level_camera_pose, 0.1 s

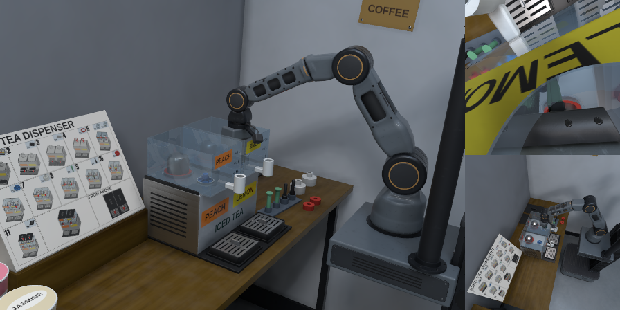R 44 513 1441, 0 100 0, -73 0 -68, 15. Base. Camera 733, 2 33 94, 100 -6 0
R511628610500600500427500432015 B500500500

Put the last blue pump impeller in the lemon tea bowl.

R511629610500600500427500432026
